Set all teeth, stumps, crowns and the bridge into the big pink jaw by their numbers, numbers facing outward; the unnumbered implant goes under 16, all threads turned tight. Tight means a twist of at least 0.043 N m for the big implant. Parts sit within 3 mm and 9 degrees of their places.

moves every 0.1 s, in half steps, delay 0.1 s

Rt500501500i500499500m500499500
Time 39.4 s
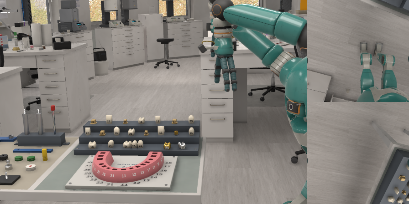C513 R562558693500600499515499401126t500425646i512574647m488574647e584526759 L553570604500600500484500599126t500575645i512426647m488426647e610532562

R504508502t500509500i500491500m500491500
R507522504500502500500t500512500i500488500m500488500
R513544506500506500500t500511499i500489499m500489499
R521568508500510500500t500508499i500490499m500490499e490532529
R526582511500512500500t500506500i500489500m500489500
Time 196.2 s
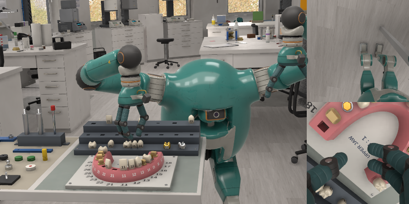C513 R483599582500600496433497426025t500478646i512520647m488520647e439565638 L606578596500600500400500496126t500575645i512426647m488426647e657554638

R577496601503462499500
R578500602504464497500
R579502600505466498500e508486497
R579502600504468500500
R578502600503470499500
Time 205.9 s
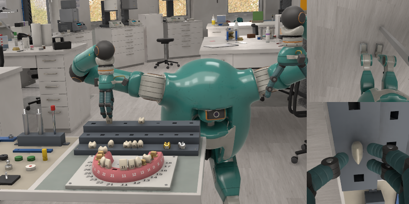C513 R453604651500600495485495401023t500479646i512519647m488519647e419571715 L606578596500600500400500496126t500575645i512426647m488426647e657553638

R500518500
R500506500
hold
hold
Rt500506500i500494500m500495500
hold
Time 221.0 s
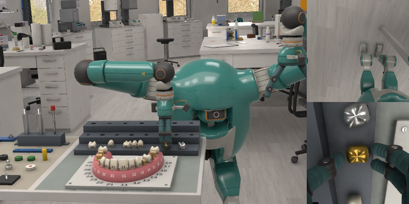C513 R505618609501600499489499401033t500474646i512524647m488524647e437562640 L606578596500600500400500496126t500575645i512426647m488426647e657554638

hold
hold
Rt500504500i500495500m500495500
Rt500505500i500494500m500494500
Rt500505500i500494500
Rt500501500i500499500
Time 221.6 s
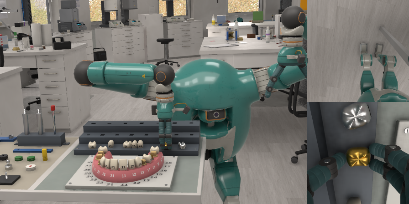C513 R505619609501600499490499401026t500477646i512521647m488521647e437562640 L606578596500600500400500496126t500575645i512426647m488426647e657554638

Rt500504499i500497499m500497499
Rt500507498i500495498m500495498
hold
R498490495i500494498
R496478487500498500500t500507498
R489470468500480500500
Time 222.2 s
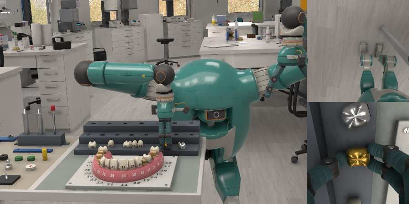C513 R505618608501600499490499401025t500478646i512520647m488519647e437561640 L606578596500600500400500496126t500575645i512426647m488426647e657554638

R483468449502458501500i500495499
R480470441502434501500
R480474441500414500500e513498487
R482474442498406499500
R480472441498404499500
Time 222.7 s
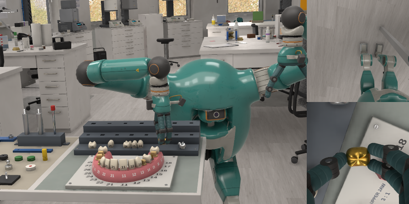C513 R500610594501600500545500410025t500478646i512520647m488520647e441562637 L606578596500600500400500496126t500575645i512426647m488426647e657553638

R481478444500404500500
R482482446500406500500e522502479
R482488446499422502500
R480492445497442501500
R486510457498468499500
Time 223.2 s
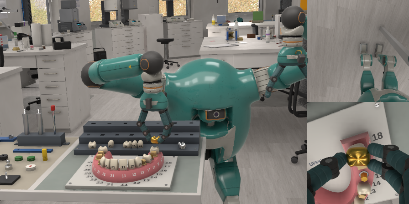C513 R495605579501600501596500471025t500478646i512520647m488520647e446563631 L606578596500600500400500496126t500575645i512426647m488426647e657553638

R493522474
R496516489
R499504497499500502500
hold
hold
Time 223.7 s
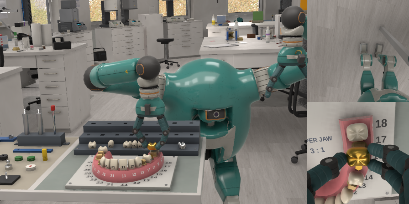C513 R493607574501600500598500480025t500478646i512520647m488520647e447565630 L606578596500600500400500496126t500575645i512426647m488426647e657553638

R502510501
R504522500498502499500
R503526499
R500522500
hold
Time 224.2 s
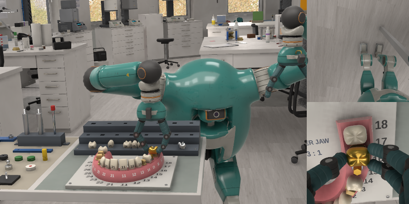C513 R494612574501600500598499479025t500478646i512520647m488520647e446567630 L606578596500600500400500496126t500575645i512426647m488426647e657553638

R500502500
hold
hold
Rt500504499i500497499m500498500
R500498500t500499500i500499500m500499500
R500496500t500498500i500502500m500501500
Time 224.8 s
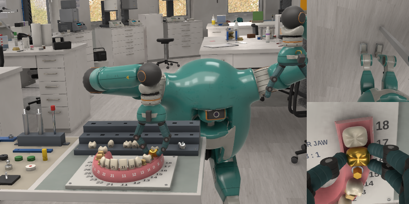C513 R494613574501600500598499479025t500478646i512520647m488520647e446567630 L606578596500600500400500496126t500575645i512426647m488426647e657553638

R500494500t500497500i500503500m500503500
R496482503t500497500i500504500m500504500
R488468510t500497500i500504500m500504500
R464462531500502500500
R435464554502512501500t500500499e448480554
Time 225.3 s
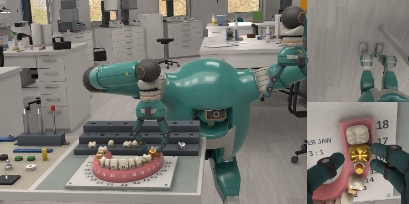C513 R492607575501600499598499479034t500473646i512525647m488524647e444565633 L606578596500600500400500496126t500575645i512426647m488426647e657553638

R419480567500544500500
R415502571500576500500
R411518574503592499500i500500499
R407524578503594499500
R402526583500590500500
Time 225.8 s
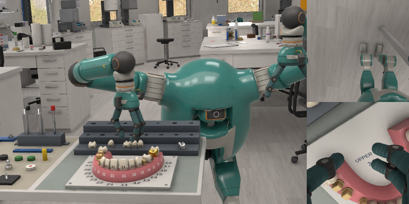C513 R469606594501600500569499428035t500474645i512526647m488525647e425565657 L606578596500600500400500496126t500575645i512426647m488426647e657553638

R400528584500584500500
R407528578501570498500
R418524570503556499500
R438518552502536501500
R461512532502520501500e494508544
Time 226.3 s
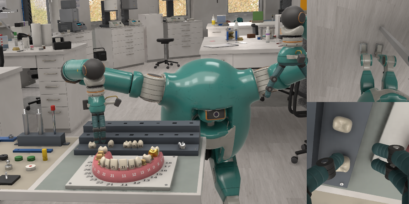C513 R443614617501600499507499400035t500474645i512526646m488525647e417566686 L606578596500600500400500496126t500575645i512426647m488426647e657553638

R482506513
R494500504500502500500
hold
hold
R499510497501498503500
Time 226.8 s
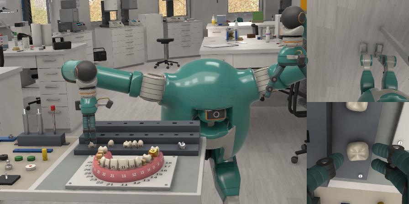C513 R440614619501600500504500400035t500474645i512526646m488525647e416567688 L606578596500600500400500496126t500575645i512426647m488426647e657553638

R497518496501496503500
R498522499500496500500
R499520502
R500512500
hold
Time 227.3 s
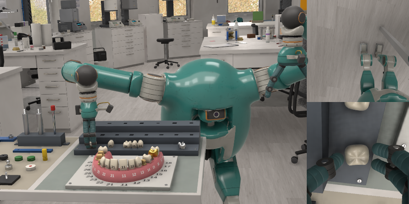C513 R440619618500600500506500400035t500474645i512526646m488525647e416567688 L606578596500600500400500496126t500575645i512426647m488426647e657553638

hold
hold
Rt500504500i500496500m500494499
hold
Rt500504500i500496500
Rt500499500i500496500m500500501
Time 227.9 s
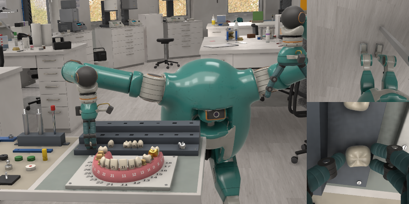C513 R440619618500600500506500400029t500476645i512523646m488521646e416567688 L606578596500600500400500496126t500575645i512426647m488426647e657553638

Rt500501500i500501500m500500501
Rt500504499i500499499m500497499
Rt500506498i500498499m500496498
Rt500504499m500497499
R504496497
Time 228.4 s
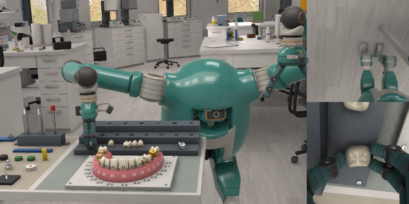C513 R440619618500600500506500400027t500477645i512522646m488521646e416567688 L606578596500600500400500496126t500575645i512426647m488426647e657553638

R508486493
R524476474500496500500i500497499m500497499
R550472449500490500500t500504499
R572470429500470500500
R585470415500440500500i500497500m500497499
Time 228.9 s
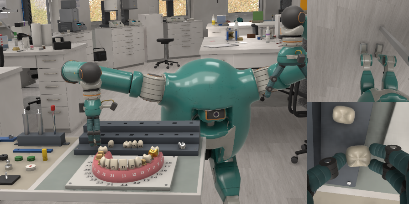C513 R448614610500600500512500401027t500477645i512522646m488521647e418566674 L606578596500600500400500496126t500575645i512426647m488426647e657553638

R591470409500422500500
R593470408500418500500e557488383
R593472408500416500500
R593474408498410499500t500505499i500496499m500496499
R590484411498424499500
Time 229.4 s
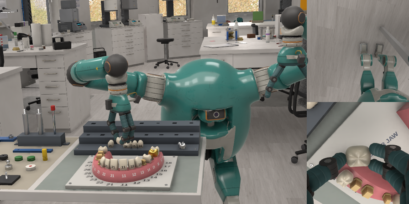C513 R473606585500600501577500436027t500477645i512522647m488521646e435564642 L606578596500600500400500496126t500575645i512426647m488426647e657554638

R585492415499450502500
R570504432499474502500
R544516457
R519518480
R505510494
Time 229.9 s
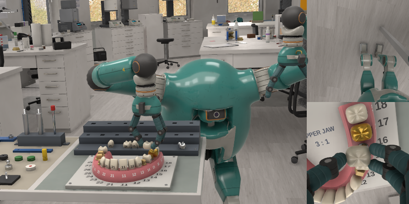C513 R491606567500600501594501465027t500478645i512522646m488521646e451565627 L606578595500600500400500496126t500575645i512426647m488426647e657554638

R501504498498500499500e498494504
R500500500
hold
hold
R498512499499502497500
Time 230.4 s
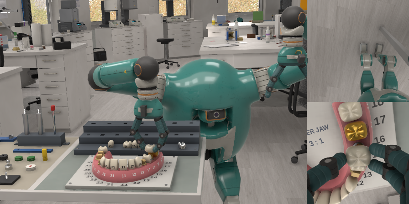C513 R491607567500600500594500465027t500478645i512522646m488521646e451564627 L606578596500600500400500496126t500575645i512426647m488426647e657554638

R499522497
R499524497
R501522498500502500500
R502512501
R499504502
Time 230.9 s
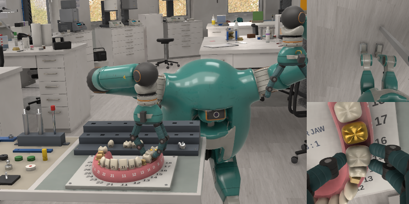C513 R492612566501600500593499463027t500478645i512522646m488521646e450567627 L606578596500600500400500496126t500575645i512426647m488426647e657554638

hold
hold
Rt500504499m500497500
R500498500t500501500i500499500m500499500
Rt500499500i500501500m500501500
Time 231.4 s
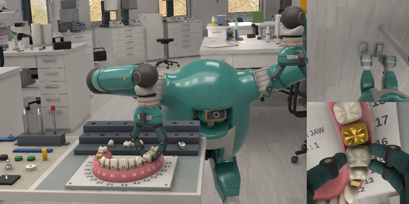C513 R491612567501600500593499463027t500477645i512522647m488521647e450567627 L606578596500600500400500496126t500575645i512426647m488426647e657554638

Rt500498500i500502500m500502500
Rt500498500i500503500m500503500
Rt500498500
Ri500501500m500502500
R500496500
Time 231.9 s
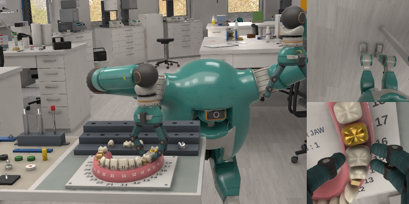C513 R491612567501600500593499463033t500475646i512525647m488524647e450567627 L606578596500600500400500496126t500575645i512426647m488426647e657554638

R498484504
R492470512
R474468538500504500500
R454474564502516501500
R446486576504546506500
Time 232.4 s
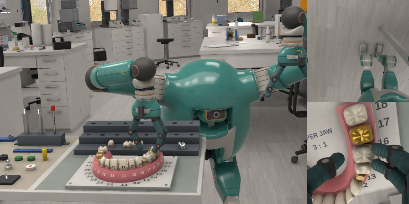C513 R487606573501600500592499461034t500474646i512525647m488525647e443565633 L606578595500600500400500496126t500575645i512426647m488426647e657554638

R447500579506574510500e452488552
R446510580511588510500e451492558
R442516585513592506500e451498562
R434520590513590506500
R432520596513588505500
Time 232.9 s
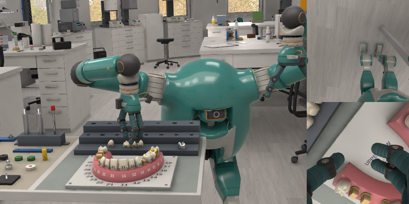C513 R472608595496600509542510410034t500474646i512525647m488525647e429564651 L606578596500600500400500496126t500575645i512426647m488426647e657554638

R435520593513576502500
R444516579511558501500
R460512558509538500500
R473508536504520500500
R487504516
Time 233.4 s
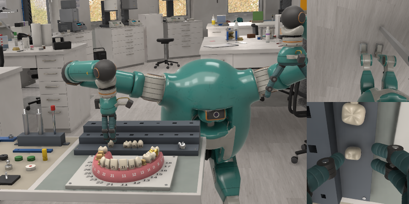C513 R457612617503598519488519403034t500474646i512525647m488525647e419566671 L606578596500600500400500496126t500575645i512426647m488426647e657554638

hold
hold
hold
R500512500t500503499i500498499m500497499
R499524502t500512496i500491497m500490497
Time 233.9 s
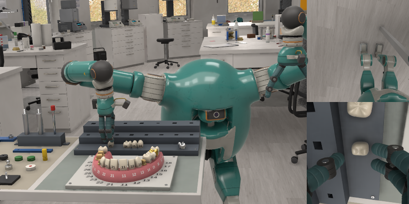C513 R456613618503598519487519403034t500474646i512525647m488524647e419566671 L606578596500600500400500496126t500575645i512426647m488426647e657554638

R499528502t500504499i500497499m500496499
R500524500t500512496i500491498m500490497
R500514500t500500501i500500501m500500501
Rt500495503i500502502m500504502
Rt500493503i500504502m500506502
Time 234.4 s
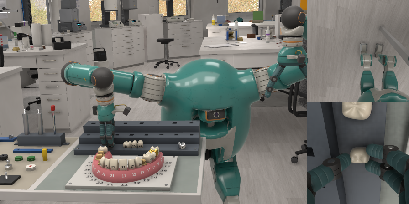C513 R456618618503598519487519403019t500482644i512519645m488517645e419566672 L606578596500600500400500496126t500575645i512426647m488426647e657554638

R500502500
Rt500504500i500496500m500496500
Ri500495500
Rt500506500i500495500m500495500
Rt500501500i500498500m500495500
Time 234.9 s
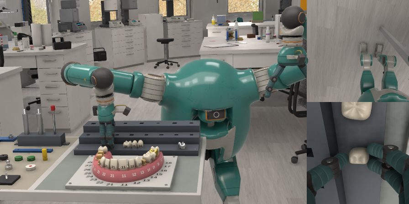C513 R456618618503598519487519403020t500481646i512518647m488518647e419567672 L606578596500600500400500496126t500575645i512426647m488426647e657554638

Rt500502499m500499499
Rt500506498i500496499m500497499
R501498498
R503490495t500505498
R508482484
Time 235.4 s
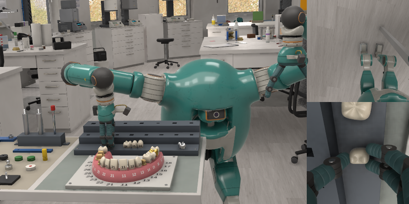C513 R456617618503598519487519403018t500482646i512518647m488517647e419566671 L606578596500600500400500496126t500575645i512426647m488426647e657554638

R522476457500496500500m500497499
R534472428500486500500i500495498
R546470404498460499500t500504499e549486399
R553468395497436501500e563486393
R556468389496426500500e576488393
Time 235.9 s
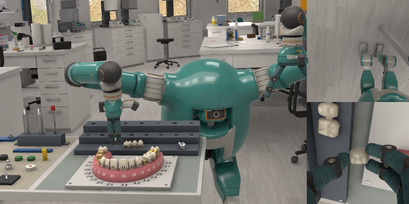C513 R466609597498598518515518403018t500482645i512518647m488517647e430564649 L606578596500600500400500496126t500575645i512426647m488426647e657553638

R556472389496426498500t500505498m500496498e583494403
R556474389496422498500t500506498e591490412
R556478389496420498500m500497499e599484424
R551486394496440500500e602486435
R544496404496468500500e603496442
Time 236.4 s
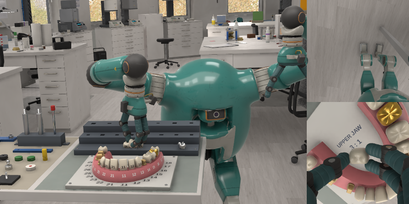C513 R481603567490599512573515434018t500482645i512518647m488517646e456561626 L606578596500600500400500496126t500575645i512426647m488426647e657553638

R531510433497486501500
R516520463
R504516484
hold
hold
